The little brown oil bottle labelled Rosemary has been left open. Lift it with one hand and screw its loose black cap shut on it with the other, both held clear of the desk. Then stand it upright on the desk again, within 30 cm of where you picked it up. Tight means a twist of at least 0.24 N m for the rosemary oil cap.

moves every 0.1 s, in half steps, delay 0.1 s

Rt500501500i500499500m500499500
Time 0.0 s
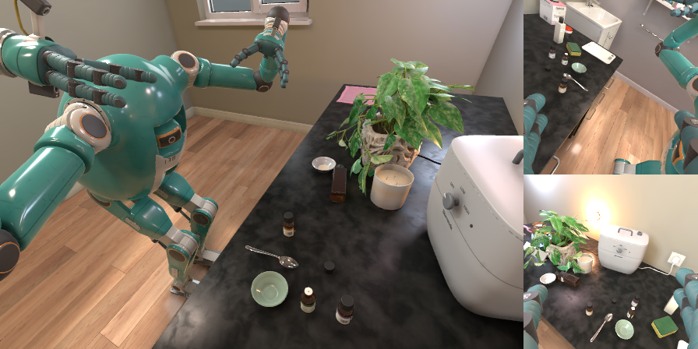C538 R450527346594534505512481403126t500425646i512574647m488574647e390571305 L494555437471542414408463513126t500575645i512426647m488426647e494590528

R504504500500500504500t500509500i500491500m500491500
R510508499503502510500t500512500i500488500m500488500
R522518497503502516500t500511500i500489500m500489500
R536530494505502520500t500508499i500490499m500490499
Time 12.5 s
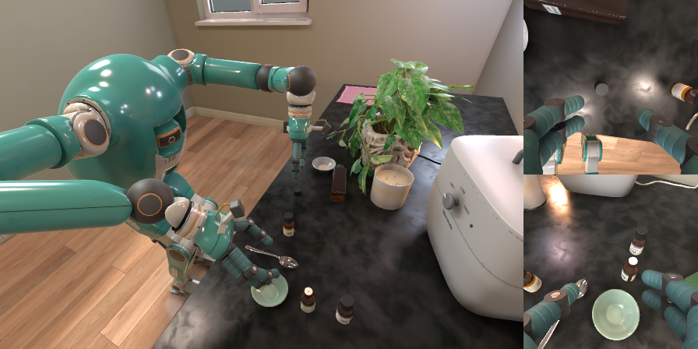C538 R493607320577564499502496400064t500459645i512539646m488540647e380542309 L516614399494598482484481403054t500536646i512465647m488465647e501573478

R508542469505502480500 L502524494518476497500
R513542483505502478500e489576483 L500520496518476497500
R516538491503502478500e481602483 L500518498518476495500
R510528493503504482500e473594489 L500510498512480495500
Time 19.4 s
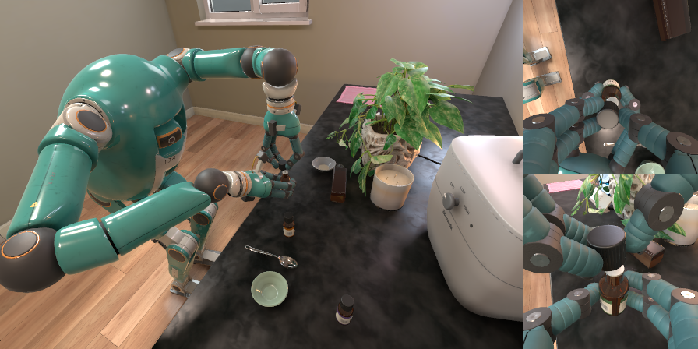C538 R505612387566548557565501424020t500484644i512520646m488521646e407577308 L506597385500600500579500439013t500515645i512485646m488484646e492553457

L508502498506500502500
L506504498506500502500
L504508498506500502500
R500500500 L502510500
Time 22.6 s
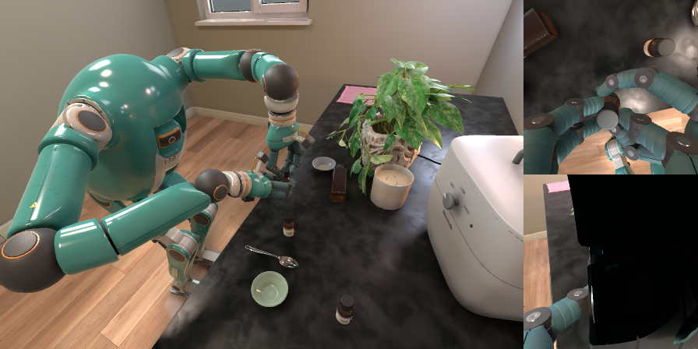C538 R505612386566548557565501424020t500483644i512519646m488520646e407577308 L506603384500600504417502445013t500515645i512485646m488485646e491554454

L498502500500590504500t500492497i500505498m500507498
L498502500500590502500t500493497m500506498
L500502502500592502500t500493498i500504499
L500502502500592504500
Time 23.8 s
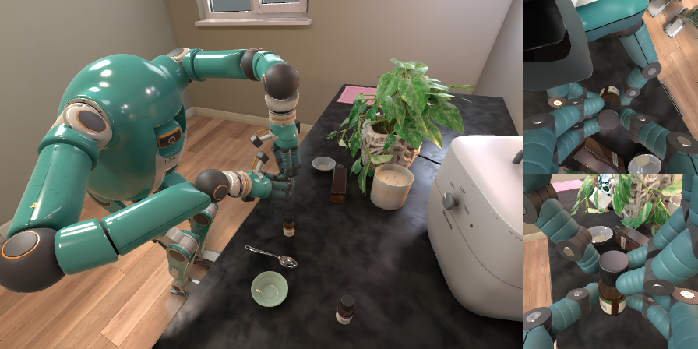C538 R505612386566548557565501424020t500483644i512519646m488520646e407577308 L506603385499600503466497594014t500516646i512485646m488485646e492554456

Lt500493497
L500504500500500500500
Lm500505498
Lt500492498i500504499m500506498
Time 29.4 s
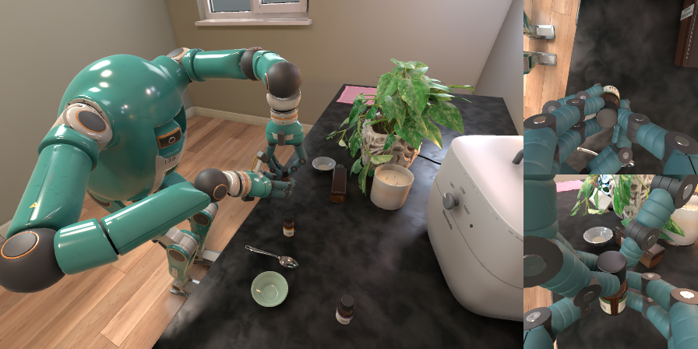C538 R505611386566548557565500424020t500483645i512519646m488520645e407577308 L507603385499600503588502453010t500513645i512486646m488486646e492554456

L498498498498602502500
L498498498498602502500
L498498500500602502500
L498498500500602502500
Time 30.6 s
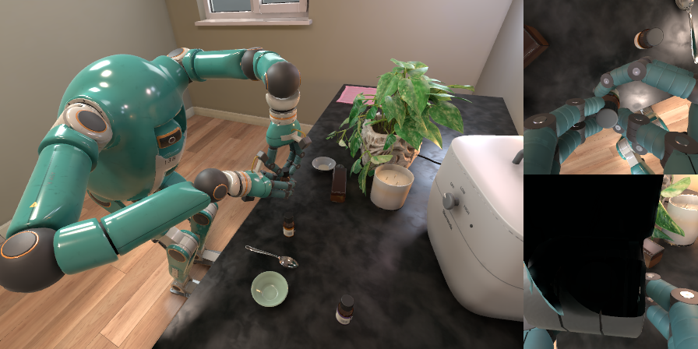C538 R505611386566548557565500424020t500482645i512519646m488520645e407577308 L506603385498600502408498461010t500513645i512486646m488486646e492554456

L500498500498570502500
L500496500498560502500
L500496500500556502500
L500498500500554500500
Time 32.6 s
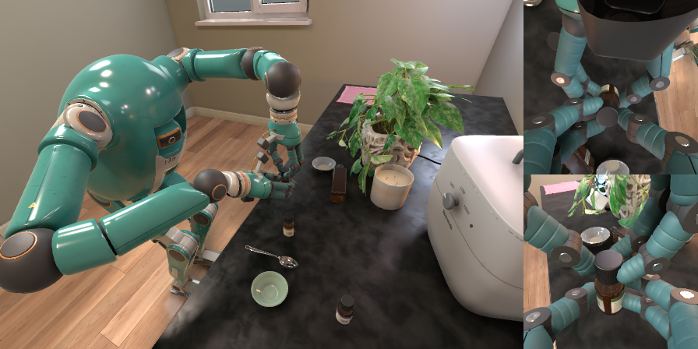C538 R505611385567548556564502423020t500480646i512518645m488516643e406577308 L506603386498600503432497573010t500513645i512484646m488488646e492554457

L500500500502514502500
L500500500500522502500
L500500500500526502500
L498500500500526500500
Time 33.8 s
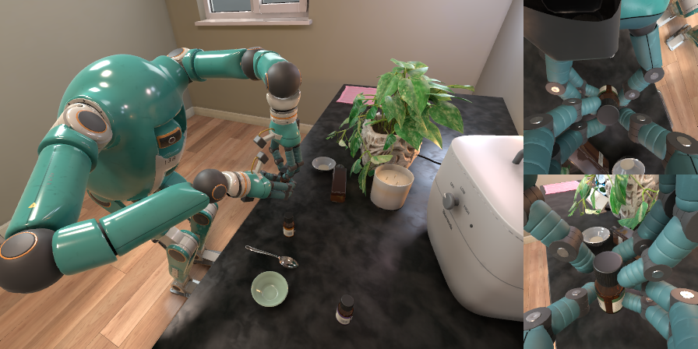C538 R505611386567548557564501423020t500481646i512518645m488518644e406577308 L506603386498600503446496584015t500516645i512481647m488488646e492553456

L500472498t500509500i500492500m500488501
L500466498t500509500m500488500
L500464500i500496500m500491501
L500466500m500497500
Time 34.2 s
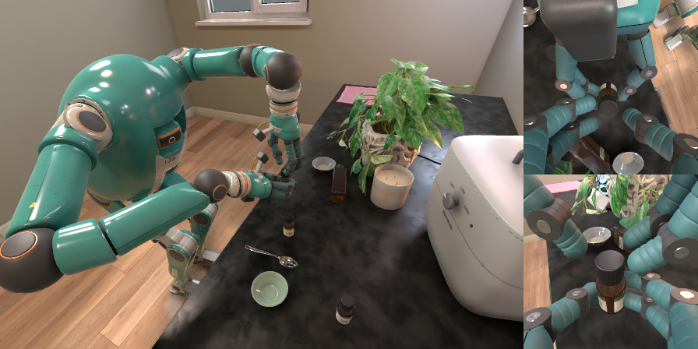C538 R505611386567548557564501423020t500481645i512518646m488518644e407577308 L506597386498600503446496584029t500523645i512475647m488478646e491551455

L500476500500502500500
L500484500
L502492500
hold
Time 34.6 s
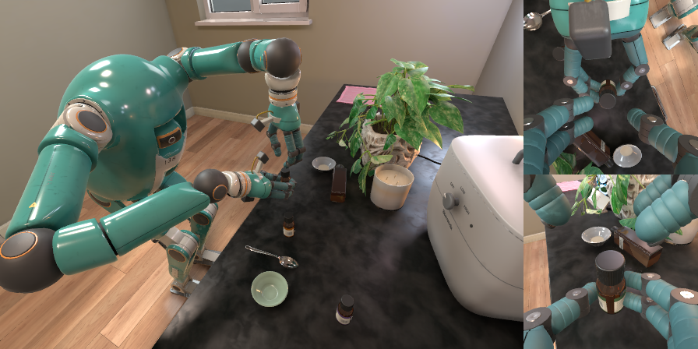C538 R505611386567548557564501423020t500481645i512518646m488518644e407577308 L506592386498600503447496585034t500526645i512475647m488475646e490547455

hold
hold
R500494492500504500500 L500496500
R501486480498510502500 L498490502
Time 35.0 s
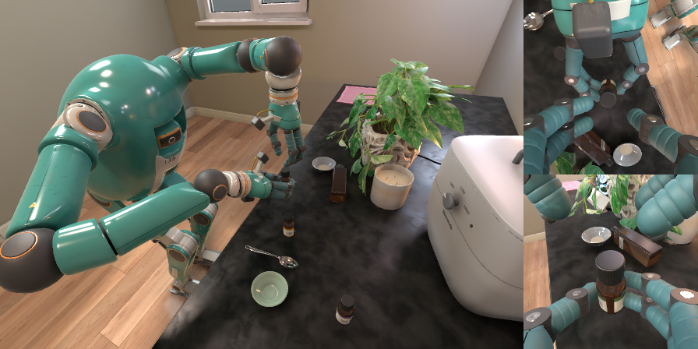C538 R505611386567548557564501423020t500481645i512518646m488518644e407577308 L507592386498600503447496585034t500526645i512475647m488475646e490547455

R502478462498514502500 L496482504498496498500
R503472446498518502500 L495478510496490496500
R504468428498520502500 L489476519492486494500
R505466416498520502500 L485476525490486495500
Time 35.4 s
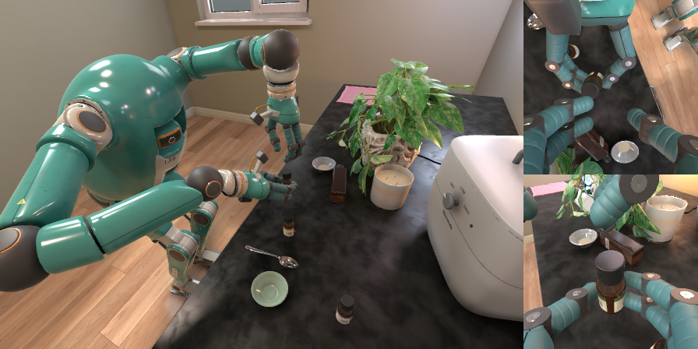C538 R506606376572550548555501417020t500481645i512518646m488518644e401570306 L506588387500600501443499582034t500526645i512475647m488475646e492545459

R507470405500520500500 L482480531488484495500
R508474399500520500500 L480484533488482495500
R508482397498518500500 L480488535488482495500
R506488397498518500500 L480490535488484497500
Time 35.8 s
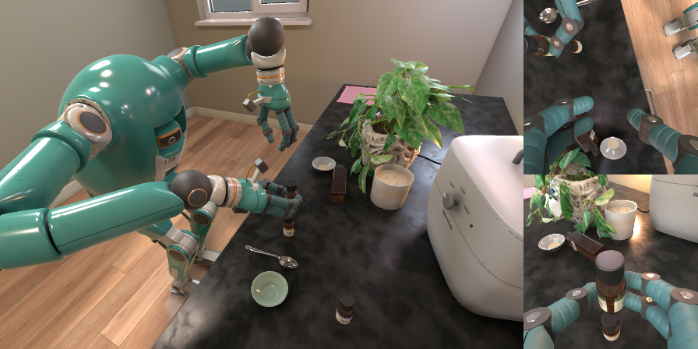C538 R507601358577551538544501410020t500481645i512518646m488518644e395563305 L502584393504600493435508575034t500526645i512475647m488475646e497545468

R506496399500520500500 L480494537488484497500
R506502401500520500500t500533481m500477491 L478496535488484497500
R507514405498520500500 L480496535488484497500
R505524412498520500500 L482498533488484497500
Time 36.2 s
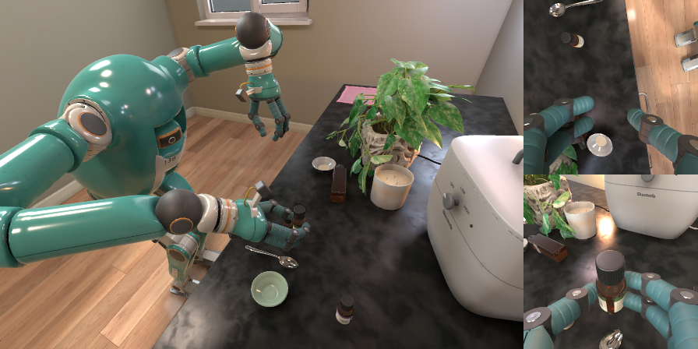C538 R509600334582551525529501404020t500482645i512519646m488519645e389557305 L497582401510598483426518564034t500526645i512475647m488475646e501545483

R506538424498520500500e502502500 L484500531488484499500
R504550436500520500500 L483500527488484499500
R503554454500520498500i500474489m500475489 L487500523488484499500
R500562468498520498500 L489500519488486499500
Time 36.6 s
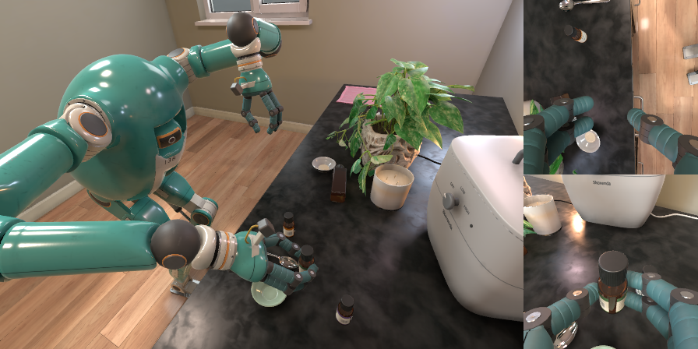C538 R511609318585551513515500401020t500482645i512520647m488519645e389560305 L494582407514596476419525552034t500526645i512475647m488475646e502547492

R501560484498518498500 L493500512490488499500
R501554490500518498500 L496500506494492498500
R502544494500516498500
R500538496500510498500 L500500500
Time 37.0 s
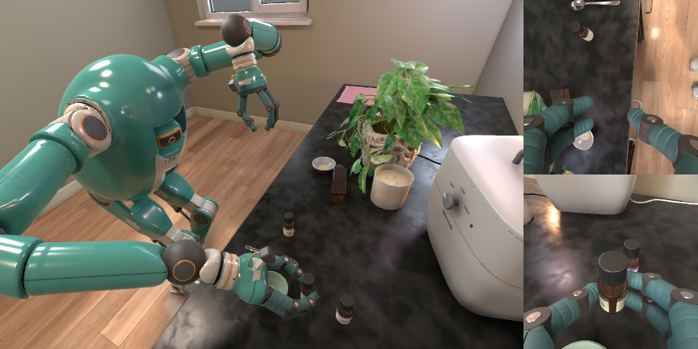C538 R511620315586550503503500400020t500482645i512519647m488519645e389569305 L493582410517594471416529545034t500526645i512475647m488475646e503547495

R500530498
R500522500498502500500
R500514502
R500508502
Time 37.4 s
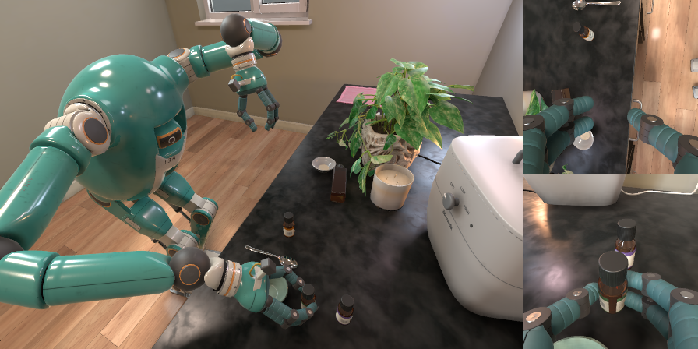C538 R511627314587550498498499400020t500482645i512519647m488519645e389579306 L493582410518594471415529544034t500526645i512475647m488475646e503547495

hold
R500500500
R500500500
hold
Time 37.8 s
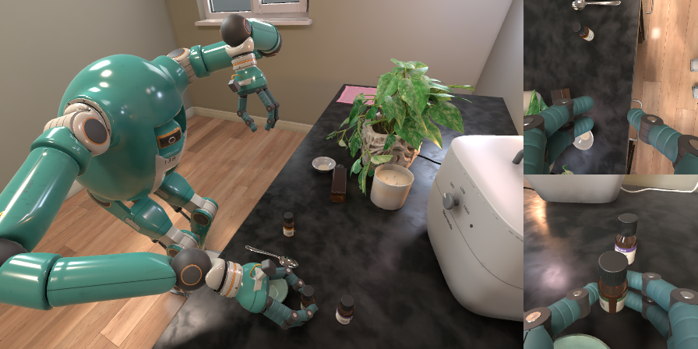C538 R511628314587550498498499400020t500482645i512519647m488519645e389579306 L493582410517594471415529545034t500526645i512475647m488475646e503547495

Rt500524488i500480492m500481492
Rt500509497i500493498m500493498
Rt500499500i500501500m500501500
Rt500498500i500502500m500502500
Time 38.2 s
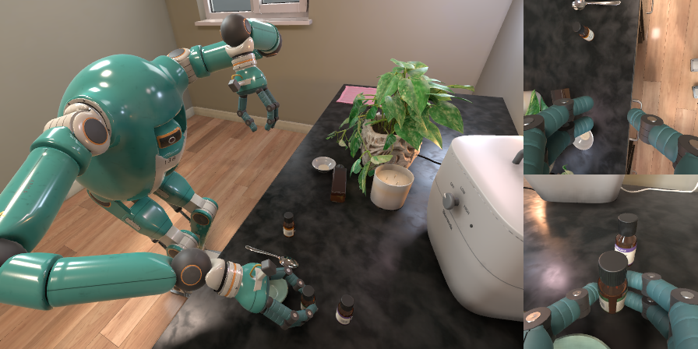C538 R511628314587550498498499400022t500481645i512520647m488520646e389579306 L493582410517594471415529545034t500526645i512475647m488475646e503547495

Rt500497500i500503500m500503500
Rt500497500i500504500m500504500
R498500500498498500500t500486500i500512500m500512501
R492494500498498502500t500483500i500515500m500515501
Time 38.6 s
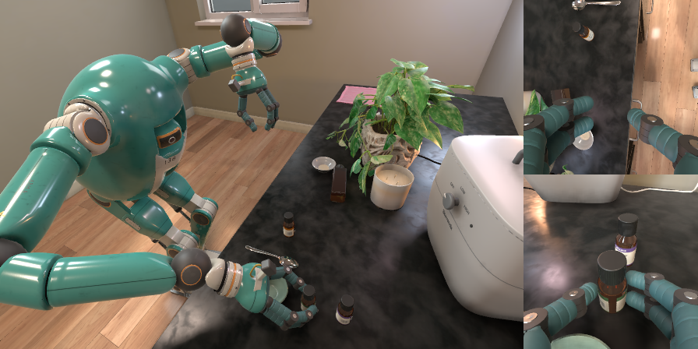C538 R511628314587550498498499400030t500477645i512524647m488524646e389579306 L493582410517594471415529545034t500526645i512475647m488475646e503547495

R484488501500500506500
R474478499500500508500
R464466498501500510500
R460454500503502510500
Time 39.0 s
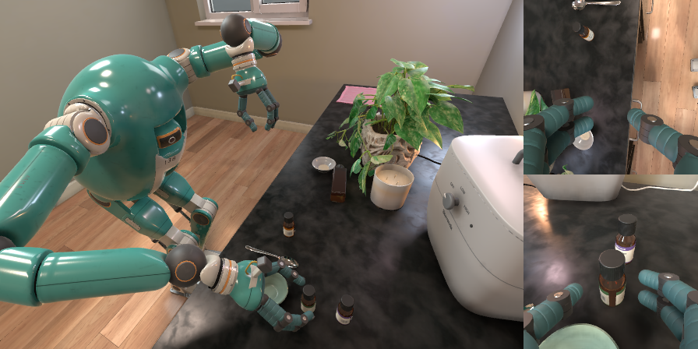C538 R506624314585553498499498400058t500462645i512537647m488537647e386569305 L493582410517594471415529545034t500526645i512475647m488475646e503547495

R458444500503502510500
R462438500501500510500
R466436500501500510500
R474442501501500510500
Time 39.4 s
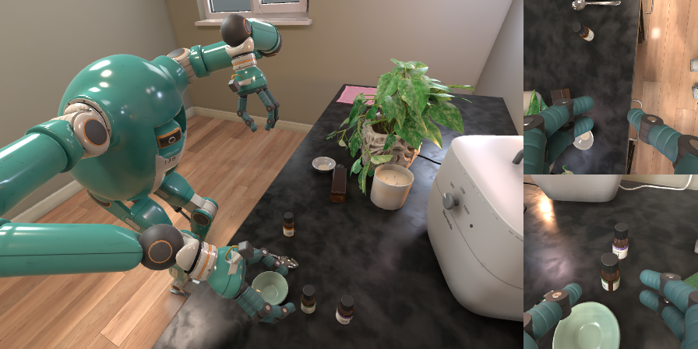C538 R499614314581559498498499400059t500461645i512538647m488538647e382554306 L493582410517594471415529545034t500526645i512475647m488475646e503547495

R480450501501500510500
R486464501500500508500
R492478500500500506500
R498490500
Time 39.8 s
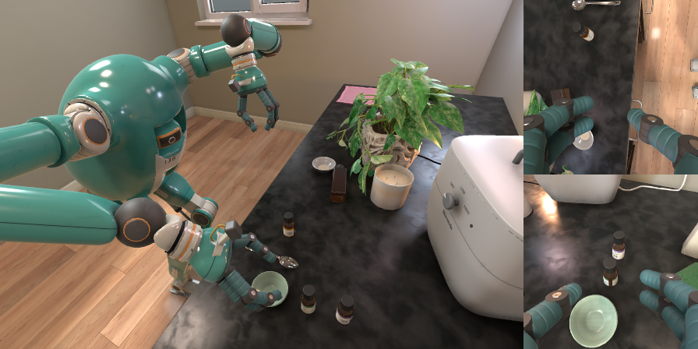C538 R494604314577564498498499400059t500461645i512538647m488538647e380539310 L493582410517594471415529545034t500526645i512475647m488475646e503547495

hold
hold
hold
hold
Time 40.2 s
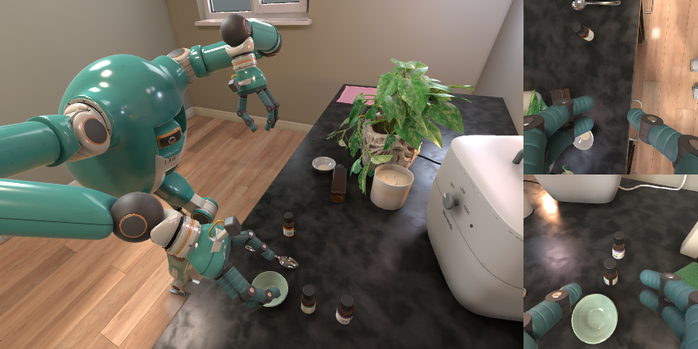C538 R494603314576565498498499400059t500461645i512538647m488538647e379538310 L493582410517594471415529545034t500526645i512475647m488475646e503547495

hold
hold
hold
hold
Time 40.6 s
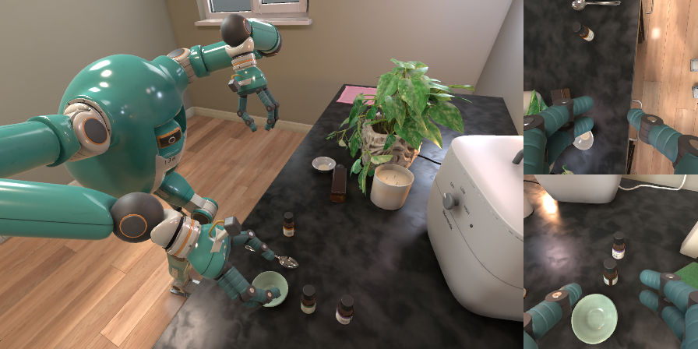C538 R494603314576565498498499400059t500461645i512538647m488538647e379539310 L493582410517594471415529545034t500526645i512475647m488475646e503547495

hold
hold
hold
hold
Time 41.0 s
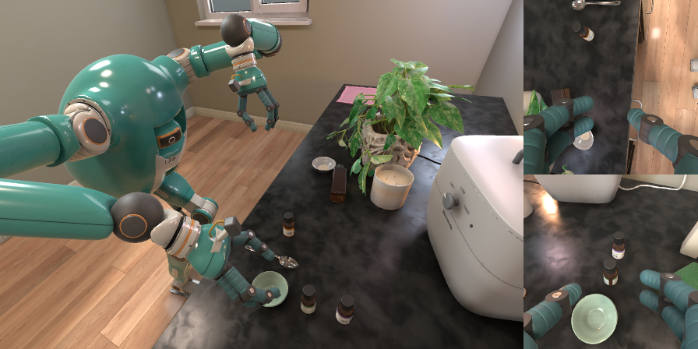C538 R494603314576565498498499400059t500461645i512538647m488538647e379539310 L493582410517594471415529545034t500526645i512475647m488475646e503547495

done
